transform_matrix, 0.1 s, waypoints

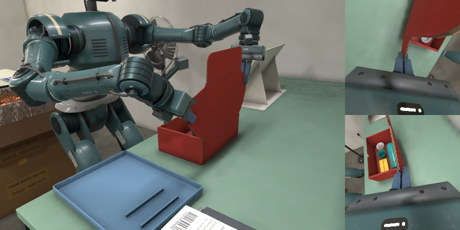R 605 -174 169, 9 76 -64, 99 -12 -1, 2. L 607 173 196, 2 -18 -98, -99 -11 0, 2. Base. Camera 933 -671 401, -57 74 -35, 80 60 -3
right matrix: 0.081 0.993 0.088 0.605 0.638 -0.119 0.761 -0.174 0.766 -0.005 -0.643 0.169; gripper: 0.002
left matrix: 0.104 -0.994 0.017 0.607 -0.978 -0.105 -0.182 0.173 0.183 0.002 -0.983 0.196; gripper: 0.002
base: 0.000 0.000 0.000

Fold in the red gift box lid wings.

right matrix: 0.197 0.957 0.213 0.593 0.615 -0.290 0.733 -0.172 0.764 -0.013 -0.645 0.168; gripper: 0.000
left matrix: 0.272 -0.961 0.049 0.598 -0.945 -0.276 -0.177 0.171 0.183 0.002 -0.983 0.195; gripper: 0.000
